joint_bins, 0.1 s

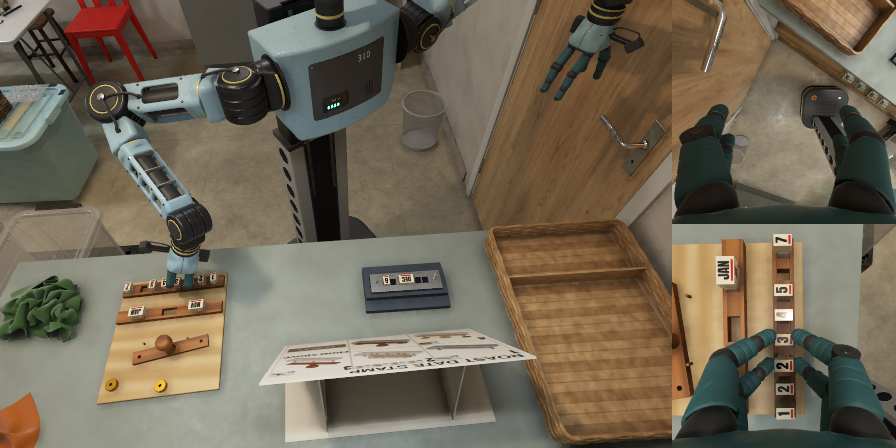R joints 90 128 -120 133 -131 84 41, 159 -533 57, -20 -37 -91, -89 46 0, 14, tips 19 -15 131, 19 15 131, -19 17 132, -19 -18 132. L joints -5 116 18 101 118 -97 108, 402 410 348, 0 0 -100, 0 -100 0, 112, tips 19 66 131, 19 -66 131, -19 -66 131, -19 66 131. Torso joints 725. Base. Camera 775 -439 863, -53 30 -80, 55 84 -5

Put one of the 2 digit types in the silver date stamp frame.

130 130 140 134 136 139 125 32 128 128 128 128 128 128 128 128 128 128 128 128 128 128 128 128 128 128 128 255 128 128 128 128 128 128 128 128 128 128 128 128 129 128 128 128
